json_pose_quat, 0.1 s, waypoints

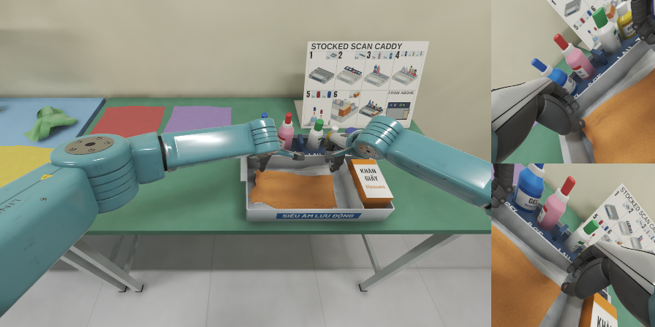R 574 -253 74, -1 0 -100, 100 -2 -1, 22, tips 15 28 124, 21 65 125, 4 65 125. L 576 -48 73, 1 -1 -100, -100 1 -1, 22, tips 15 -29 125, 21 -65 126, 4 -65 125. Base. Head 0 49. Camera 134 0 576, 66 0 -75, 0 -100 0
{"right": {"position": [0.574, -0.253, 0.074], "rotation": [0.001, -0.712, -0.702, 0.003], "gripper": 0.022, "thumb": [0.015, 0.028, 0.124], "index": [0.021, 0.065, 0.125], "middle": [0.004, 0.065, 0.125]}, "left": {"position": [0.576, -0.048, 0.073], "rotation": [0.000, 0.704, -0.710, 0.004], "gripper": 0.022, "thumb": [0.015, -0.029, 0.125], "index": [0.021, -0.065, 0.126], "middle": [0.004, -0.065, 0.125]}, "base": [0.000, 0.000, 0.000], "head": [-0.001, 0.851]}

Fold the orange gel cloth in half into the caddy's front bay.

{"right": {"position": [0.574, -0.253, 0.084], "thumb": [0.015, 0.029, 0.124], "index": [0.021, 0.064, 0.125]}, "left": {"position": [0.576, -0.048, 0.083], "gripper": 0.021, "middle": [0.004, -0.066, 0.125]}, "head": [-0.003, 0.851]}
